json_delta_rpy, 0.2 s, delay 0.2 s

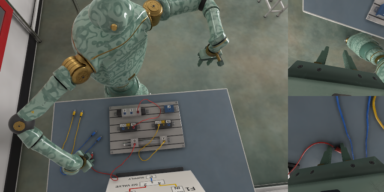R 330 -511 814, 0 17 -98, -100 2 0, 28. L 420 341 1020, 1 0 -100, -58 -81 0, 46. Base. Camera 535 -291 1904, -23 25 -94, 70 72 2

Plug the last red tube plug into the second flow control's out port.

{"right": {"position": {"x": -1.0, "y": -1.0, "z": 7.9}, "rotation": {"roll": 8.5, "pitch": 0.1, "yaw": 0.0}, "grip": 0.47}}
